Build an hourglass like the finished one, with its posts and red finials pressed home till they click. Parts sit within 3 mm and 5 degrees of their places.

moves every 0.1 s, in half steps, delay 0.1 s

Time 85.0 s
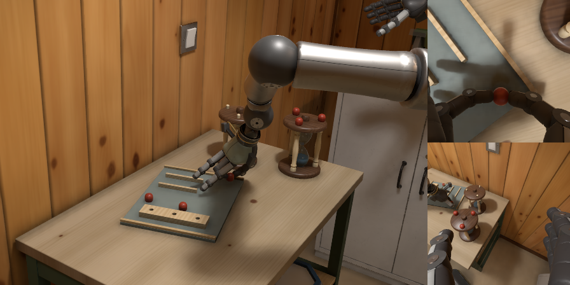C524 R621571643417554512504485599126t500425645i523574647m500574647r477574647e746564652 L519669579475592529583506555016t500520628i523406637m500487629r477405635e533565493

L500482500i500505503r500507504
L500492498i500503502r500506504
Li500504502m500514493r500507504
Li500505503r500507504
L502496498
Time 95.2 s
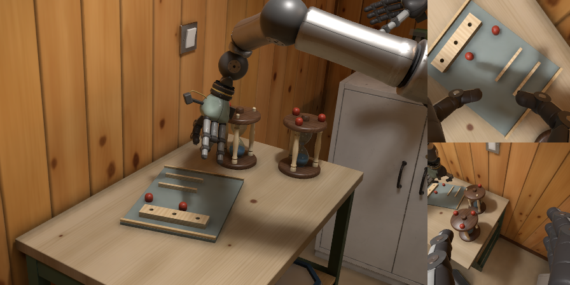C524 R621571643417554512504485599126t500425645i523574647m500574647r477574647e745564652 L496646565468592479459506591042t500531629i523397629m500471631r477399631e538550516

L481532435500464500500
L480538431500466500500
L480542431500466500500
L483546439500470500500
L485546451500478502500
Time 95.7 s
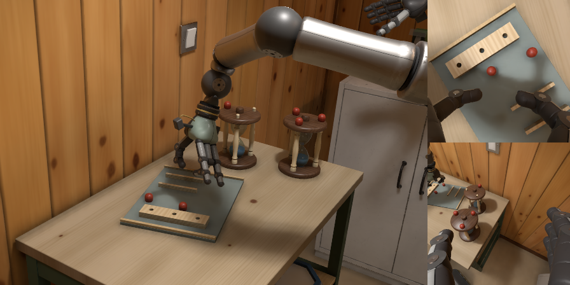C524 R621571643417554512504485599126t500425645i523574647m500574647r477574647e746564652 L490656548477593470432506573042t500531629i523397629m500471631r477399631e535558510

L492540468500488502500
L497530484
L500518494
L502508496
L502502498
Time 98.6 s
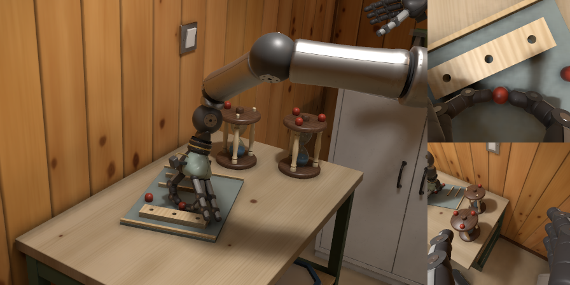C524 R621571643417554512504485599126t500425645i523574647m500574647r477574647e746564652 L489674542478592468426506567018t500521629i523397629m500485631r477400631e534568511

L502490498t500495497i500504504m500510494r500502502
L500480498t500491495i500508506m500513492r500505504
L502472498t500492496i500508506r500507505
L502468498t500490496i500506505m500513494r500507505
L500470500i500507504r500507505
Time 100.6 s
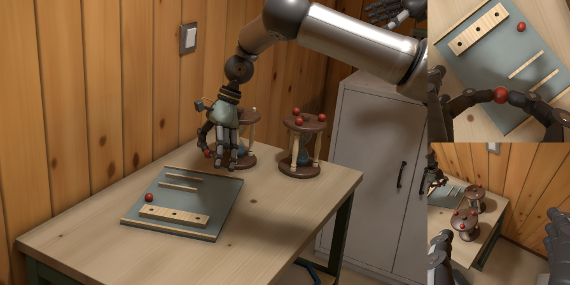C524 R621571643417554512504485599126t500425645i523574647m500574647r477574647e746564652 L506644566470592476449506586016t500520629i523421645m500486631r477422645e542544521

L548456576500528500500e535464550
L550458578502530500500e532472546
L550462578502528500500
L548464576500528498500
L548464578500528498500
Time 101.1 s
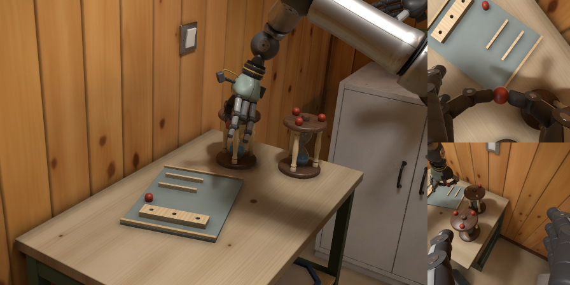C524 R621571643417554512504485599126t500425645i523574647m500574647r477574647e746564652 L519632588465592485474506596016t500520629i523421645m500486631r477422645e551536534

L548466578502526500500
L550470580502524500500
L550476580500524500500
L550486580500522500500
L548494580502520500500
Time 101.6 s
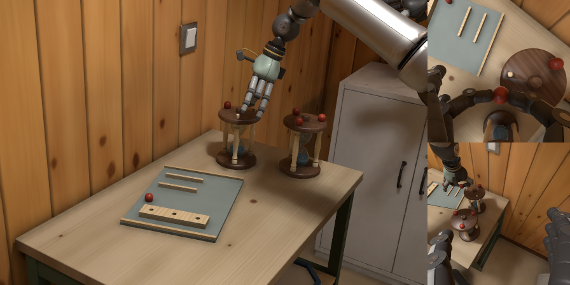C524 R622571643417554512504485599126t500425645i523574647m500574647r477574647e746564652 L533625611463593493497506600016t500520629i523421645m500486631r477422645e562535548

L540508568502516500500
L531520550502510500500
L520526529
L509524512
L502516502500502500500
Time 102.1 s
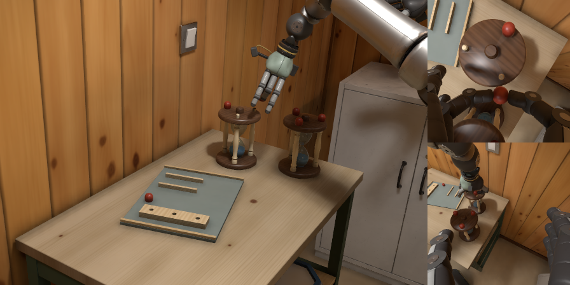C524 R622572644417554512504485599126t500425645i523574647m500574647r477574647e745564652 L542629626462593497507506600016t500520629i523422645m500486631r477422645e570540557

L500508498
hold
hold
hold
hold
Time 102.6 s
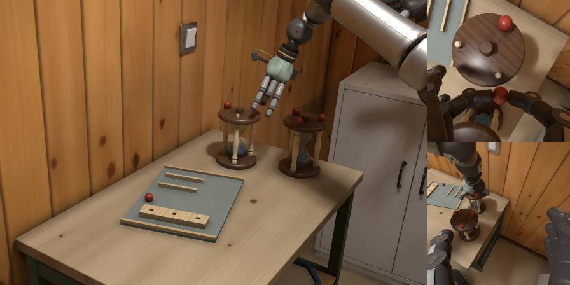C524 R622571643417554512504485599126t500425645i523574647m500574647r477574647e745564652 L542631626462593498508506599016t500520629i523422645m500486631r477422645e570541558

hold
L498498494
hold
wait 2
L488500495
L476502491
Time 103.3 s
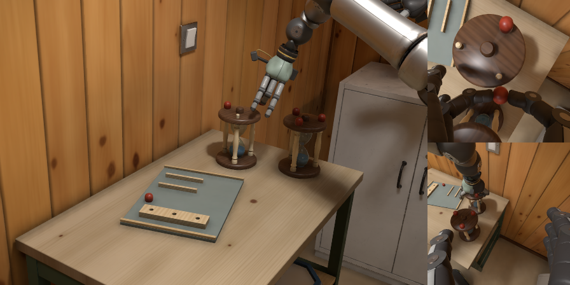C524 R622571643417554512504485599126t500425645i523574647m500574647r477574647e745564652 L540631626462593498508506599016t500520629i523422645m500486631r477422645e569541557

L474504491
L478504495
L488504497
L496504496
L500506496500500502500
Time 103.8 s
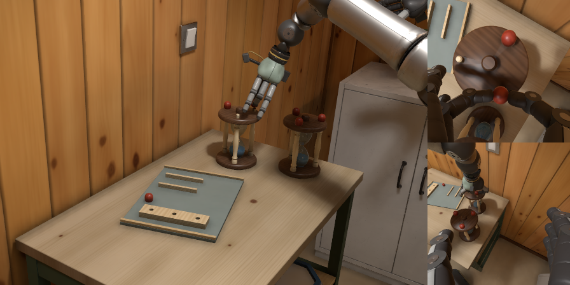C524 R621571643417554512504485599126t500425645i523574647m500574647r477574647e745564652 L536633625462593498508506599016t500520629i523422645m500486631r477422645e568542557

L500508496
L500510496
L500510496
L500506496
L500502496
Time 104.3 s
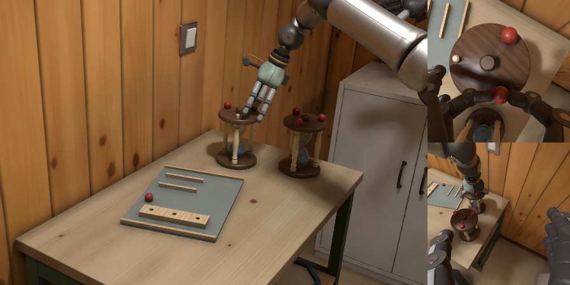C524 R621571644417554512504485599126t500425645i523574647m500574647r477574647e745564652 L535635625462592498508506599016t500520629i523422645m500486631r477422645e567544557

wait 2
L500500496t500489493m500517490
L500502496t500483490i500499499m500525483r500499499
L500504496t500481488m500527480
Lt500480487i500501500m500529479r500500499e506500504
L500506496i500501501r500501500
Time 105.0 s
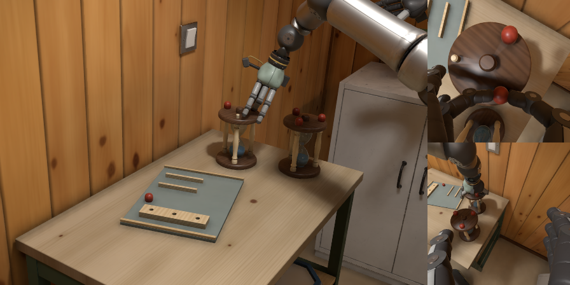C524 R622571643417554512504485599126t500425645i523574647m500574647r477574647e745564652 L535636625462592498508506599016t500520629i523421644m500486630r477421644e568544558

L500512496r500501501
L500518496
L500524494
L500528494
L500534494
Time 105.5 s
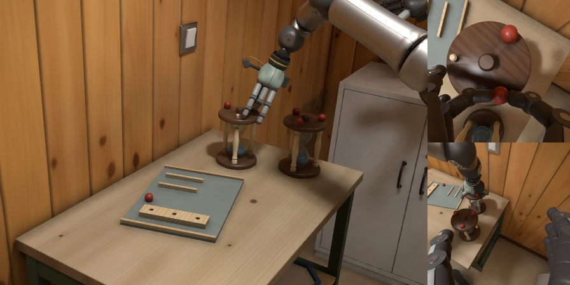C524 R622571643417554512504485599126t500425645i523574647m500574647r477574647e745564652 L536636626461592498508505600016t500519628i523422645m500486630r477422645e568544558

hold
L500532494
L500526494498500498500t500481490
hold
hold
L500518494
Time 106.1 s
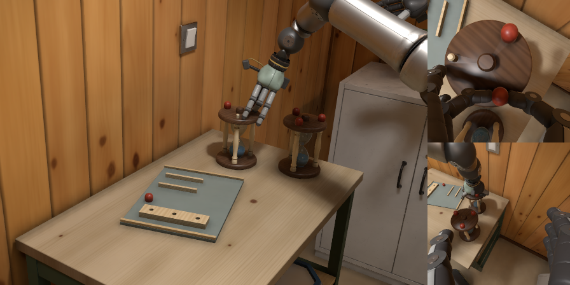C524 R622571643417554512504485599126t500425645i523574647m500574647r477574647e745564652 L535637626461592499508505600016t500519628i523422645m500485629r477422645e568545558

L500508494
L500502494
L500498494
L500494494
L500492494
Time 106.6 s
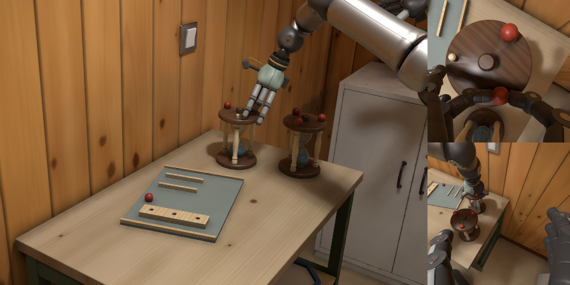C524 R621572644417554512504485599126t500425645i523574647m500574647r477574647e745564652 L536637625462592498508506600016t500520629i523422645m500486631r477422645e568544558

L500492496
hold
Lt500480487m500529477
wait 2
L500494496
L500490496
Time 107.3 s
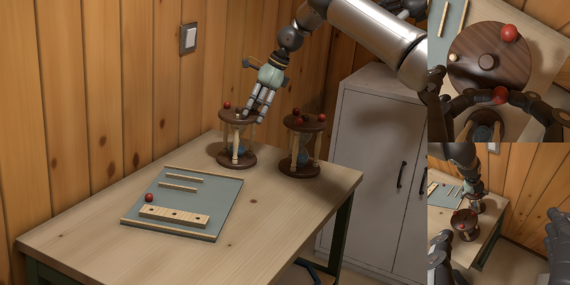C524 R621571643417554512504485599126t500425645i523574647m500574647r477574647e745564652 L535636625462592498508506600015t500519629i523422645m500486631r477422645e568544558

hold
hold
hold
L502508496t500489494m500517490
L502518496t500501500m500501500
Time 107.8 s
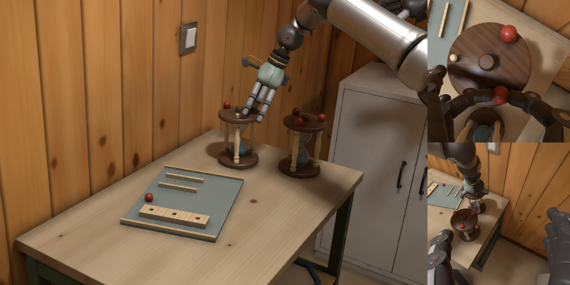C524 R622571643417554512504485599126t500425645i523574647m500574647r477574647e745564652 L535636625462592498508506600015t500519629i523422645m500486631r477422645e568544557

L500512496m500500501
L500502496m500499500
L500484496t500501500
L498462494500502500500t500501500m500499499
L491444486500506500500t500505500i500498499m500495500r500498499
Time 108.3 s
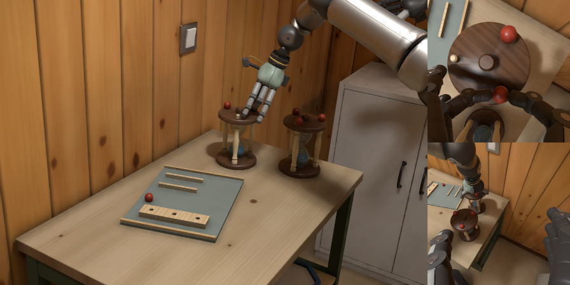C524 R621572644417554512504485599126t500425645i523574647m500574647r477574647e745564652 L535633625462592498508506599019t500521629i523422645m500485631r477422645e568542557

L481440475500508500500t500507500i500487493m500491500r500487493
L462458456500510500500t500510501i500483490m500489500r500486492
L447480441500514500500t500509500i500483489m500490499r500484490
L434500431500516500500t500505500i500487491r500487491
L430512426500518500500t500502500i500491493r500490492
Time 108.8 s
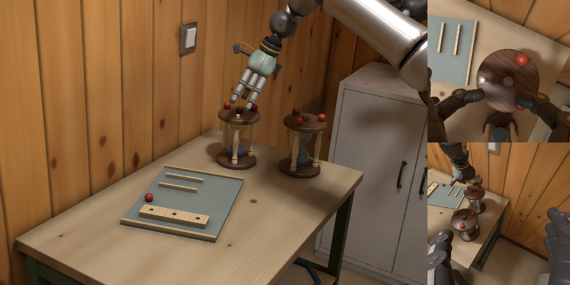C524 R621571643417554512504485599126t500425645i523574647m500574647r477574647e745564652 L524625613461592502520506598041t500531629i523404634m500473631r477405635e558534542

L432522423500520500500i500494495r500493494e440510419
L434526423500520500500t500499500e438528415
L434528425500522502500i500496497r500497498e444536415
L434532427500522502500e450540414
L434532427500522500500i500497497e451552412
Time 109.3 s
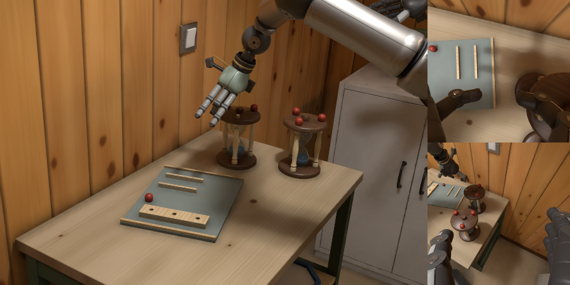C524 R621571643417554512504485599126t500425645i523574647m500574647r477574647e746564652 L505632594462592510540506592042t500531629i523398630m500471631r477397629e542540518

L434534425500522500500i500499499e459554412
L434536425500522502500e468558416
L436534427500522502500
L436536425500522500500
L438538427500522500500
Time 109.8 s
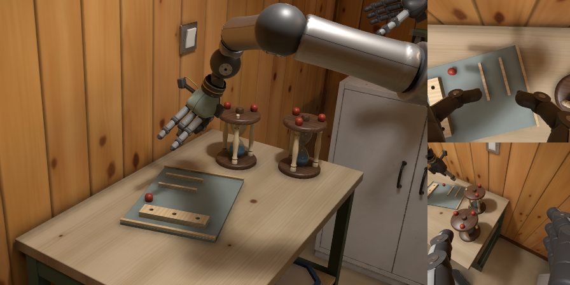C524 R621571643417554512504485599126t500425645i523574647m500574647r477574647e746564652 L487642574465592518558506581042t500530629i523397629m500471631r477397629e534553495

L440540429500520502500
L440542429500518502500
L440544431500518502500
L447546435500516500500
L457548446500512500500
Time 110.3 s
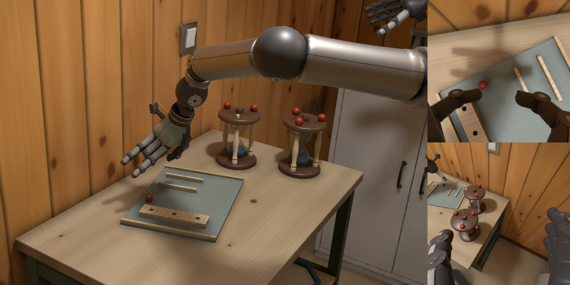C524 R621571643417554512504485599126t500425645i523574647m500574647r477574647e746564652 L470655556469592524572506569042t500530629i523397629m500471631r477397629e534561482

L468548460500508502500
L483538477
L493528486
L500516496
L502508498
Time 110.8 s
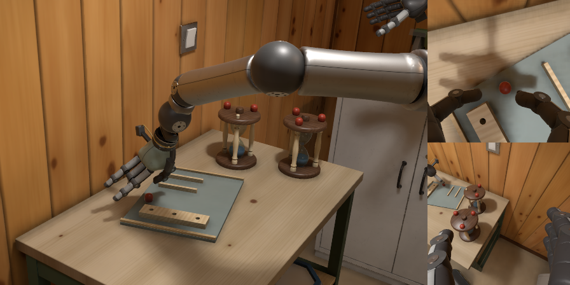C524 R621571643417554512504485599126t500425645i523574647m500574647r477574647e746564652 L465665550469592525574507567042t500530629i523397629m500471631r477397629e533566482

hold
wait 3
L502498500
L504498502
hold
hold
